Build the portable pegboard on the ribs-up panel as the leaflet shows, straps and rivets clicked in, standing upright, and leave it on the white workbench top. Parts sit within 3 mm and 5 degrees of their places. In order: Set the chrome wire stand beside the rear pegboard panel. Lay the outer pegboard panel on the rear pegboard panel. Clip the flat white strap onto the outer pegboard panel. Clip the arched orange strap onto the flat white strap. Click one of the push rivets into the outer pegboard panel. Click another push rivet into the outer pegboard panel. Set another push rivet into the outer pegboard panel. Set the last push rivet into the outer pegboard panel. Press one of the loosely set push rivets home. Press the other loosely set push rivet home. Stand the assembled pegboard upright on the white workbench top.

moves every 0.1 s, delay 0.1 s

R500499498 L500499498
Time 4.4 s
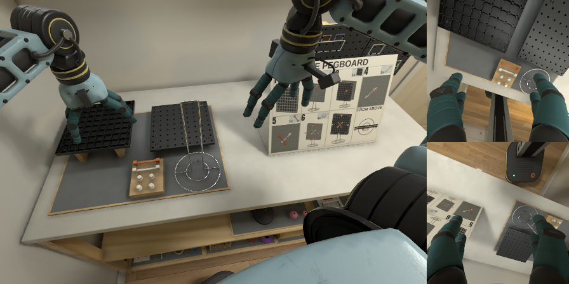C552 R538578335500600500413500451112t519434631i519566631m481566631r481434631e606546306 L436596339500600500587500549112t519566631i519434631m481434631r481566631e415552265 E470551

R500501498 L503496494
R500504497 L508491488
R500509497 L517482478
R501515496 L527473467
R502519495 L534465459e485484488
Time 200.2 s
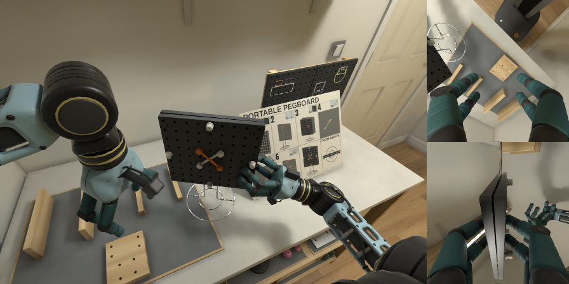C541 R522603339406474522477501403018t519483630i519517631m481517631r481483631e596612254 L463586302494600503455500411063t518540631i519460631m481460631r481540631e403543258 E474541

hold
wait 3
R504499496
R510499494
R519500489500500501500
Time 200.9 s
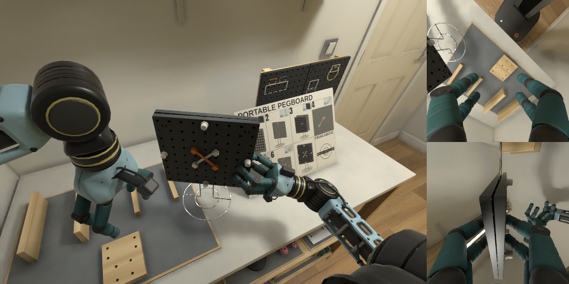C542 R521603339406474520479501402018t519483630i519517631m481517631r481483631e596612255 L462586301494600503456500410063t518540631i519460631m481460631r481540631e403543257 E473541

R527500486
R533501483499500501500i500470483r500528485
R536501482
R538502481499500501500
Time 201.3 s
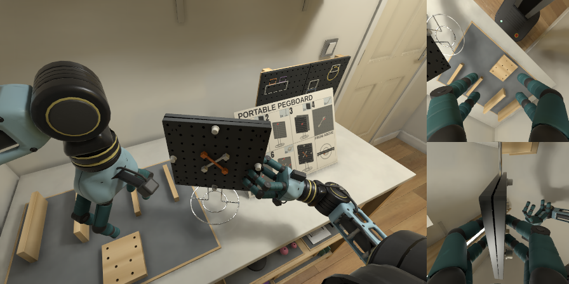C542 R528604336405475521479500402018t519483630i519517631m481517631r481483631e598610250 L462586301494600503456500410063t518540631i519460631m481460631r481540631e403543257 E473541

R538502481
R538502481
R536503482
R530507484499499502500
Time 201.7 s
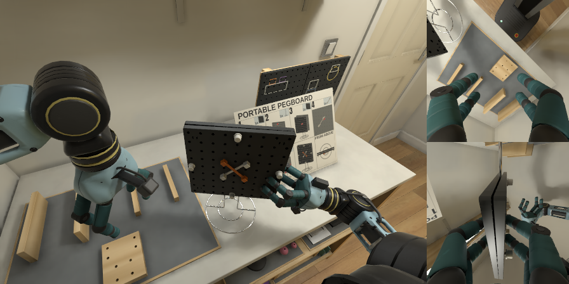C542 R539605331405475521478499402018t519483630i519517630m481517631r481483631e600606244 L462586302494600503456500410063t518540631i519460631m481460631r481540631e403543257 E473541

R523512487
R514517491
R507521495500500501500
R503522497
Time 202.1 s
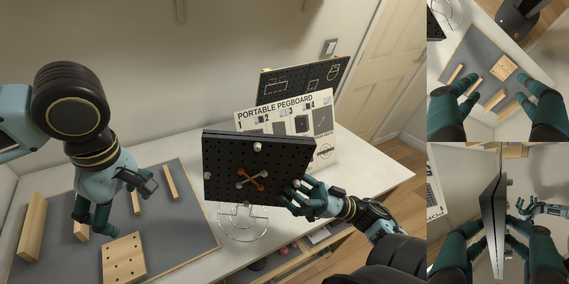C542 R548608327405475521479498402018t519483630i519517630m481517631r481483631e600604241 L462586302494600503456500410063t518540631i519460631m481460631r481540631e403543257 E473541

R500521498
R500517498
R499512498
R500508499
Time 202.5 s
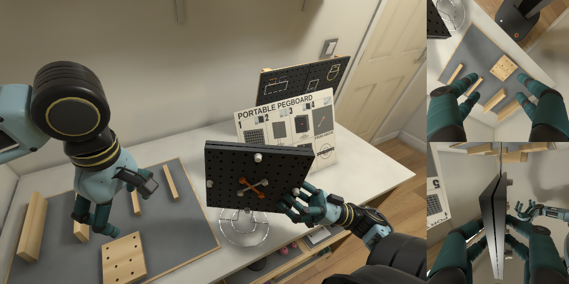C542 R548615326405475521479498402018t519483630i519517630m481517631r481483631e599606241 L462586302494600503456500410063t518540631i519460631m481460631r481540631e403543257 E473541

R499504499
hold
hold
hold
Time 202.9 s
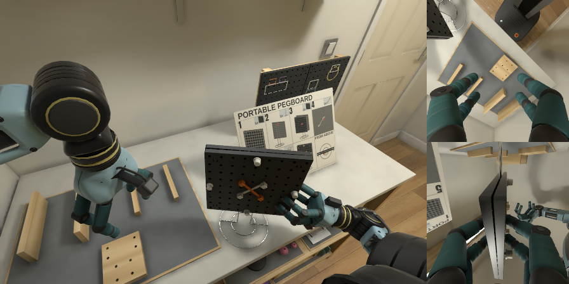C542 R548618326405476521479498402018t519483630i519517630m481517631r481483631e599607242 L462586302494600503456500410063t518540631i519460631m481460631r481540631e403543257 E473541

R500500498500500500500t500512496i500477489m500476488r501522489
Rt500504499i500492497m500492497r500508497
Rt500499500i500501500m500501500r500499500
Rt500497500i500503500m500503500r500497500
Rt500496500i500505500m500505500r500496500
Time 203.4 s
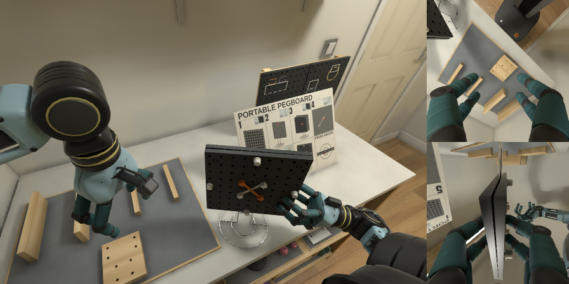C542 R549618327405476521479498402021t519482631i519519631m481519631r481482631e599606242 L462586302494600503456500410063t518540631i519460631m481460631r481540631e403543257 E473541

Rt500483500i500517500m500517500r500483500
Rt500479500i500520500m500520500r500479500
R499499499t500484500r500483500
Ri500508500r500491500
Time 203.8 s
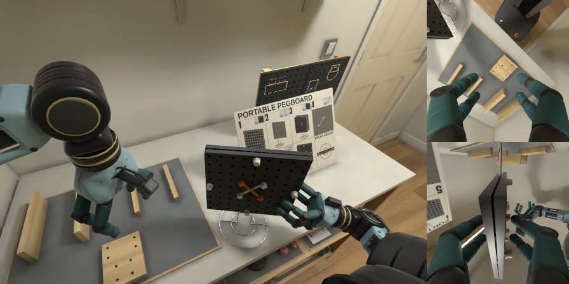C542 R549618327405476521479498402050t519466631i519532631m481532631r481468631e599607242 L462586302494600503456500410063t518540631i519460631m481460631r481540631e403543257 E473541

hold
R500499498
R503499498
R508499498
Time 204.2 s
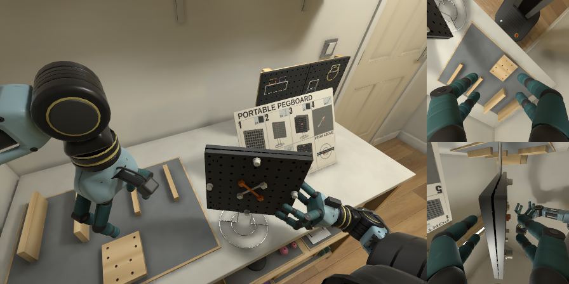C542 R549618327405476521479498402064t519459631i519540631m481540631r481460631e599607242 L462586302494600503456500410063t518540631i519460631m481460631r481540631e403543257 E473541

R515499497
R520499496
R525499496
R528498496
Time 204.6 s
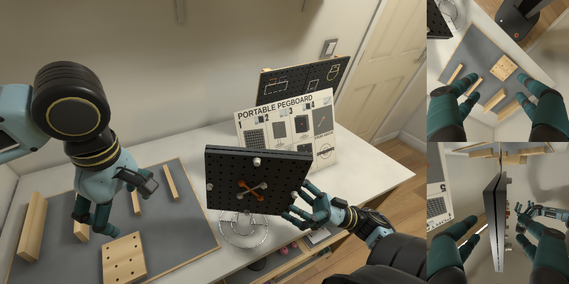C542 R553618326405476521479498402064t519459631i519540631m481541631r481460631e599606242 L462586302494600503456500410063t518540631i519460631m481460631r481540631e403543257 E473541

R531494495
R534489495
R536483495
R537480495
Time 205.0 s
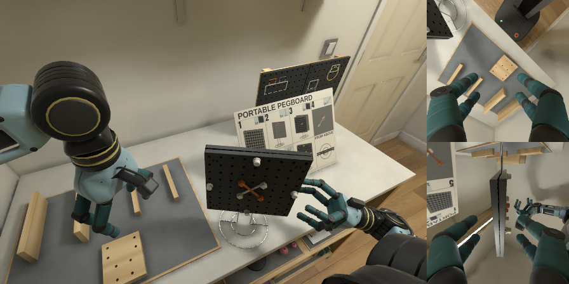C542 R563616325405476521479498402064t519459631i519540631m481541631r481460631e601604242 L462586302494600503456500410063t518540631i519460631m481460631r481540631e403543257 E473541

R531481495
R524485496
R514490497
hold
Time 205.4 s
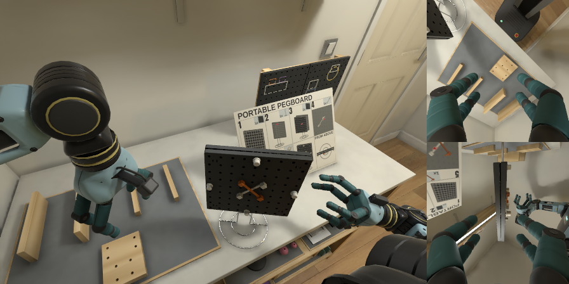C542 R572611324405476521479498402064t519459631i519540631m481541631r481460631e604600242 L462586302494600503456500410063t518540631i519460631m481460631r481540631e402543257 E473541

hold
hold
hold
hold
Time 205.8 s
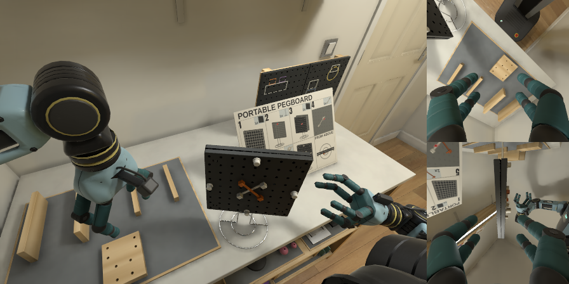C542 R573610324405476521479498402064t519459631i519540631m481541631r481460631e605600242 L462586302494600503456500410063t518540631i519460631m481460631r481540631e403543257 E473541

hold
hold
hold
hold
